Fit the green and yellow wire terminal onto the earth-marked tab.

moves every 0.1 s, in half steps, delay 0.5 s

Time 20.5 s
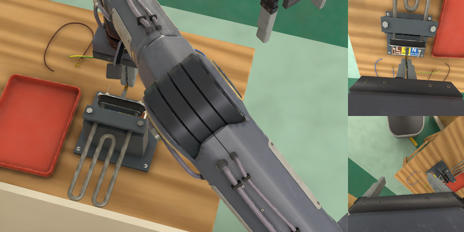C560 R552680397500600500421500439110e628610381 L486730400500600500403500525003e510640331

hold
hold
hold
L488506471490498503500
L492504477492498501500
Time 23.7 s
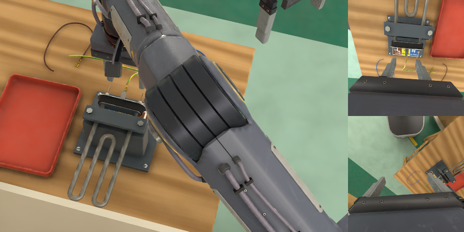C560 R552680397500600500421500439110e628610381 L486725398500600500403500525050e511637329

L507470490
hold
L502496498
hold
hold
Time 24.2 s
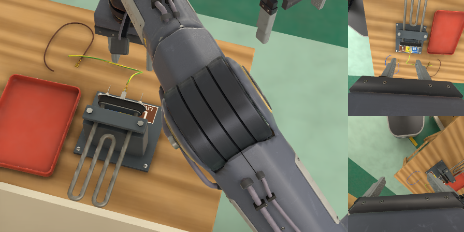C560 R552680397500600500421500439110e628610382 L490704393500600500403500525050e516627321

hold
hold
hold
hold
hold
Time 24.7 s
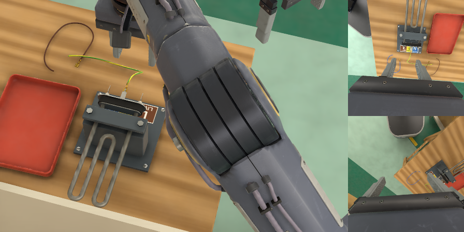C560 R552680397500600500421500439110e628610382 L490700392500600500403500525050e516625320

hold
hold
hold
hold
hold
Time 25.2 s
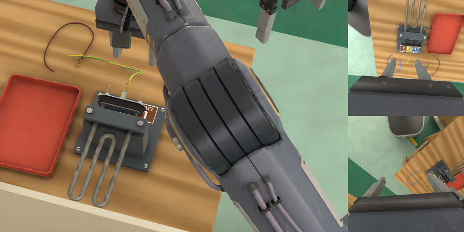C560 R552680397500600500421500439110e628610382 L490700392500600500403500525050e516625320

done
